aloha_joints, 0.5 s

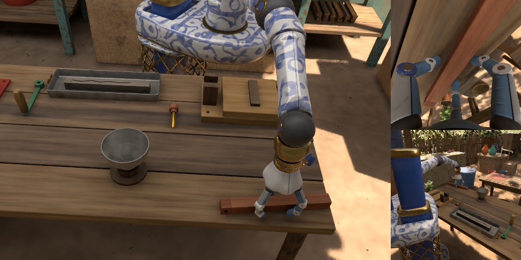R joints 41 78 -25 39 28 62 -6, 494 -508 780, 6 -7 -100, 60 -80 9, 65, tips 0 -41 146, 35 20 146, -35 20 147. Torso joints 526. Base. Camera 558 -1055 1543, -34 62 -71, 85 53 5
[0.721, 1.356, -0.444, 0.680, 0.485, 1.078, -0.097, 0.46, 0.000, -0.041, 0.146, 0.035, 0.020, 0.146, -0.035, 0.020, 0.147, 0.526, 0.000, 0.000, 0.000]

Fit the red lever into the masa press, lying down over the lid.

[0.720, 1.355, -0.445, 0.680, 0.486, 1.079, -0.088, 0.21, 0.000, -0.026, 0.146, 0.018, 0.011, 0.145, -0.016, 0.010, 0.145, 0.526, 0.000, 0.000, 0.000]
